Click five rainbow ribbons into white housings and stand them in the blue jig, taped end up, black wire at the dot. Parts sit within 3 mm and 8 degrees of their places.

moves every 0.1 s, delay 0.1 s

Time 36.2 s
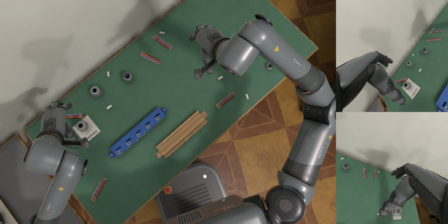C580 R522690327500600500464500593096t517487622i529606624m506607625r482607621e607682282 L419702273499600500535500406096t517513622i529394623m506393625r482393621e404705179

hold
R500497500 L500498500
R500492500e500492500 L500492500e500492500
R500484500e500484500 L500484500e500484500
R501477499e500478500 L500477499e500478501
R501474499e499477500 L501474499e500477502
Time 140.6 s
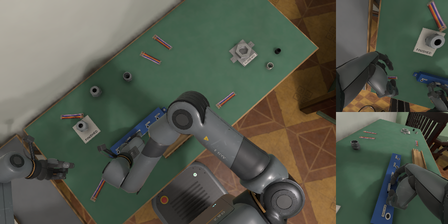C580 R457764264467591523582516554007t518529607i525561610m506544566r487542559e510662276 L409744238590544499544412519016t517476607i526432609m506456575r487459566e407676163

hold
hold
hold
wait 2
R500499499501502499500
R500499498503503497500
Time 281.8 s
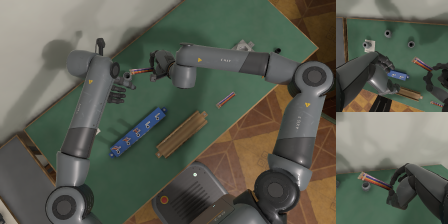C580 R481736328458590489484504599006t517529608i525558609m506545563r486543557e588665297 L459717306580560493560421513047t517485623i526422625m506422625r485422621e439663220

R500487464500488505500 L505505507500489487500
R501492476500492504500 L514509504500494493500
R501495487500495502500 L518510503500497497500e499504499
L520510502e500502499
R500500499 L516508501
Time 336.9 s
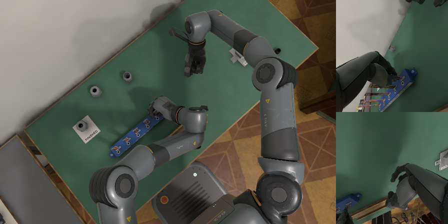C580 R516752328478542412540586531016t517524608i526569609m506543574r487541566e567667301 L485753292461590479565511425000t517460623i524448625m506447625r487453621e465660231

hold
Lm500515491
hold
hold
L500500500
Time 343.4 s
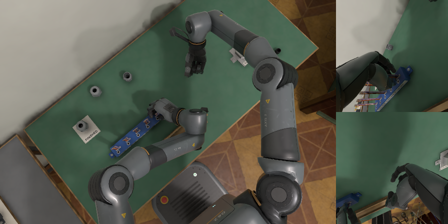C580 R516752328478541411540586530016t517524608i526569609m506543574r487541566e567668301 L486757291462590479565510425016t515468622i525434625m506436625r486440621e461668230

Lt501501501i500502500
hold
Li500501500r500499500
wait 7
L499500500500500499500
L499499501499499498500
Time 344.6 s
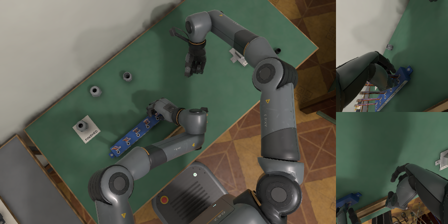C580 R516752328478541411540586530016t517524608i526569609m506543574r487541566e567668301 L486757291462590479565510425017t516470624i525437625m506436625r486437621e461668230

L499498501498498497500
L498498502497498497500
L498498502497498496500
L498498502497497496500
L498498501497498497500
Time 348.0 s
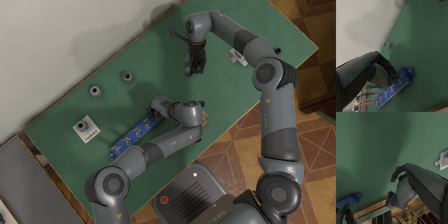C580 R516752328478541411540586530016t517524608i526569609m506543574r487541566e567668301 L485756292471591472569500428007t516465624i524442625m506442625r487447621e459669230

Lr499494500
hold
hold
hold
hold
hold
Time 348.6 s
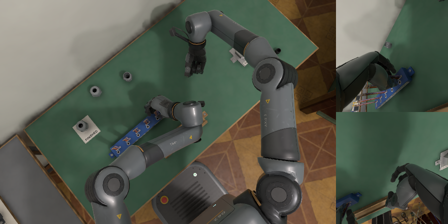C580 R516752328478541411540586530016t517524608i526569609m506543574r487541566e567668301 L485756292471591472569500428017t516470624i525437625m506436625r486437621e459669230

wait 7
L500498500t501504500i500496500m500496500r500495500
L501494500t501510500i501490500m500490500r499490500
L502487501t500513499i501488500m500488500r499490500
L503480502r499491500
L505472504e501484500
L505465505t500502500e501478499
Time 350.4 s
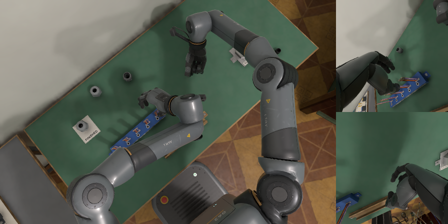C580 R517752328478541411540587530016t517524608i526569609m506543574r487541566e567668301 L481731292473592473568499426043t516483623i526424625m506424625r485423621e450654225

L446482472502504495500e448480456
L444485469502504495500e450484448
L444488467503504496500e455488442
L444490466503504496500e461493438
L445493465502504496500e467496434
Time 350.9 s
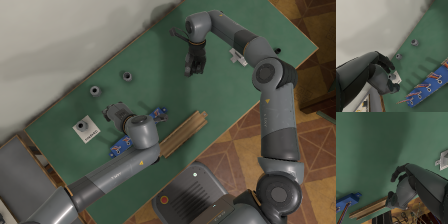C580 R516752328478541411540586530016t517524608i526569609m506543574r487541566e567668301 L452722277478596481561498421043t516483623i526424625m506424625r485423621e423644200

L445496463502504496500e474499430
L447498462503504495500e482502428
L453500465503503496500e490503434
L461502470502503497500e496504445
R500500500 L472503479501502498500e499505462
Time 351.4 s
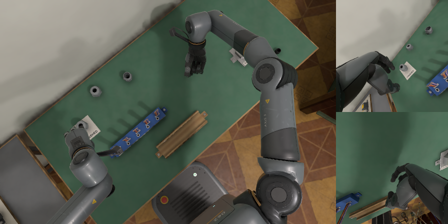C580 R516752327478541411540586530016t517524608i526569609m506543574r487541566e567668301 L424720257485598488555498416043t516483623i526424625m506424625r485423621e410644162

L482503487501501499500e501502477
L492502494
L498500498500500500500
L500499500
hold
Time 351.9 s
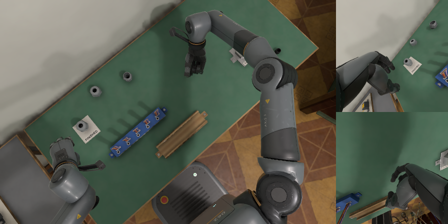C580 R516752327478541411540586530016t517524608i526569609m506543574r487541566e567668301 L416721250487599490552498415043t516483623i526424625m506424625r485423621e411645151

hold
hold
hold
hold
hold
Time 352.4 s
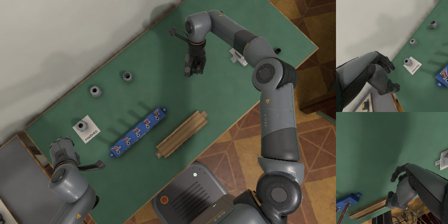C580 R516752327478541411540586530016t517524608i526569609m506543574r487541566e567668301 L416721250487599490553498415043t516483623i526424625m506424625r485423621e411645151

hold
hold
hold
hold
hold
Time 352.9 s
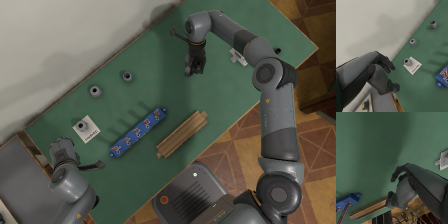C580 R516752327478541411540586530016t517524608i526569609m506543574r487541566e567668301 L416721250487599490553498415043t516483623i526424625m506424625r485423621e411645151

done
